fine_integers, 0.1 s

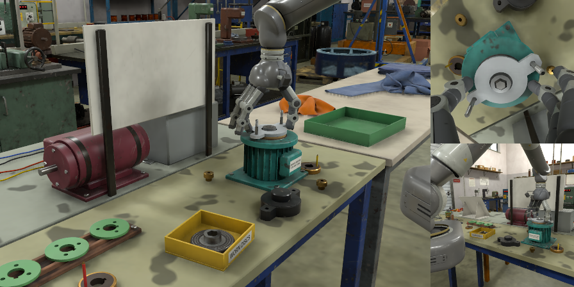R 630 217 161, 0 0 -100, 5 100 0, 98, tips 0 -64 176, 30 95 176, 0 57 179, -30 95 176. Camera -474 720 495, 91 -29 -31, -30 -95 1
62954,21705,16147,760,31371,76,9814,0,-6408,17629,3034,9489,17590,0,5736,17851,-3034,9456,17615

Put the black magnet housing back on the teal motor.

62961,21716,17232,767,31389,66,10761,0,-6689,17629,3034,11489,16490,0,6425,17851,-3034,11156,16715
